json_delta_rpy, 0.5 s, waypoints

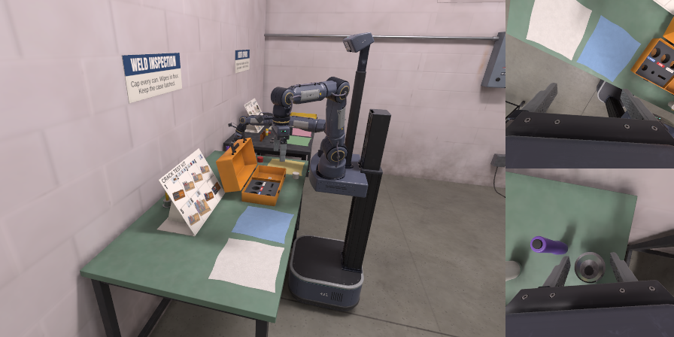R 783 -328 81, 41 12 -91, 28 -96 0, 68. L 296 569 402, 0 0 -100, 36 -93 0, 110. Base. Camera 148 1643 804, 21 -89 -40, -97 -24 2

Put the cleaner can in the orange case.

{"right": {"position": {"x": -0.3, "y": 0.3, "z": 0.2}, "rotation": {"roll": 0.0, "pitch": -0.1, "yaw": 0.0}, "grip": 0.57}}
